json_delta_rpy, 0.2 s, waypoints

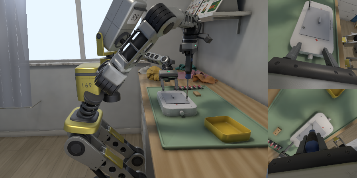R 414 -60 216, 0 0 -100, -48 -88 0, 29. L 368 142 63, 0 -75 -66, -100 0 0, 70. Base. Camera 136 -999 383, 1 96 -27, 100 -2 -2

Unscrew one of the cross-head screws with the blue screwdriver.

{"right": {"position": {"x": -0.3, "y": -0.6, "z": -0.3}, "rotation": {"roll": 0.0, "pitch": 0.0, "yaw": -29.0}, "grip": 0.00}, "left": {"position": {"x": -0.9, "y": 0.4, "z": -7.9}, "rotation": {"roll": 0.8, "pitch": 0.0, "yaw": -0.2}}, "base": {"forward": -0.2, "left": 0.0, "turn_left": 0.0}}
